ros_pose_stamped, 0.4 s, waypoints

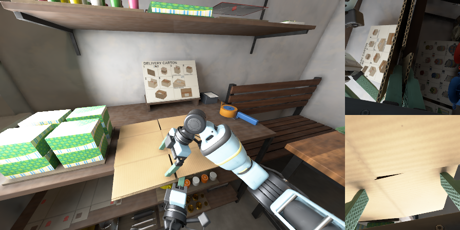R 560 -78 24, 11 51 -86, -99 -1 -13, 110. L 510 -140 -10, 87 -48 11, 10 -4 -99, 4. Base. Head -15 29. Camera 244 -23 406, 84 -23 -49, -26 -97 0
right_pose: {position: {x: 0.5601, y: -0.0775, z: 0.0244}, orientation: {x: -0.696, y: 0.666, z: 0.140, w: 0.229}}
right_gripper: {position: 0.1097}
left_pose: {position: {x: 0.5104, y: -0.1399, z: -0.0096}, orientation: {x: -0.334, y: 0.577, z: -0.641, w: 0.382}}
left_gripper: {position: 0.0041}
base: {forward: 0.0000, left: 0.0000, turn_left: 0.000}
head: {pan: -0.264, tilt: 0.509}

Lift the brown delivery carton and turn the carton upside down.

right_pose: {position: {x: 0.5464, y: -0.1203, z: 0.0662}, orientation: {x: -0.699, y: 0.647, z: 0.107, w: 0.285}}
right_gripper: {position: 0.0615}
left_pose: {position: {x: 0.5112, y: -0.1402, z: -0.0071}, orientation: {x: -0.348, y: 0.592, z: -0.627, w: 0.368}}
left_gripper: {position: 0.0000}
base: {forward: -0.0001, left: 0.0001, turn_left: 0.000}
